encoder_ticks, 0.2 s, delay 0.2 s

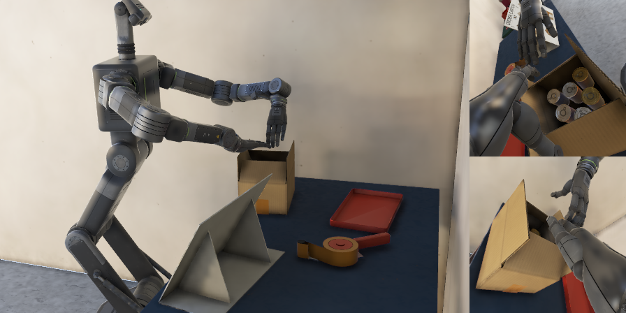R joints 78 55 -103 109 81 -15 -12, 454 -104 958, 22 25 -94, 41 85 33, 29, tips 56 104 74, 27 143 97, 5 153 102, -18 145 97, -40 123 85. L joints 65 24 -56 69 92 -82 -59, 527 85 991, 0 0 -100, 8 100 0, 96, tips 15 36 106, 21 -130 107, 4 -131 108, -13 -131 104, -31 -125 84. Torso joints 377. Base. Camera 677 -1995 1592, -14 94 -30, 99 13 -4
2937,2671,878,3290,2966,1876,1909,29,56,104,74,27,143,97,5,153,102,-18,145,97,-40,123,85,2788,2325,1406,2829,3091,1121,1372,96,15,36,106,21,-130,107,4,-131,108,-13,-131,104,-31,-125,84,377,0,0,2048

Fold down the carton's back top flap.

2670,2666,1140,3392,2433,1754,2347,30,56,104,75,27,143,98,4,154,101,-17,145,98,-40,122,86,2789,2320,1401,2827,3091,1125,1374,96,14,36,107,21,-130,107,4,-131,108,-13,-131,105,-31,-125,84,378,0,0,2048
